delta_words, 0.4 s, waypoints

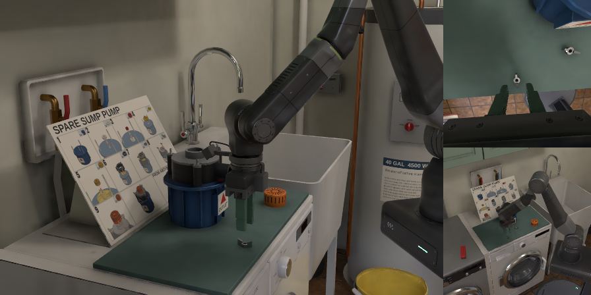R 48 459 1065, 0 100 0, 40 0 92, 31. Camera 530, 0 27 96, 100 1 0

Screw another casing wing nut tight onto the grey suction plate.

R left 1 down 46
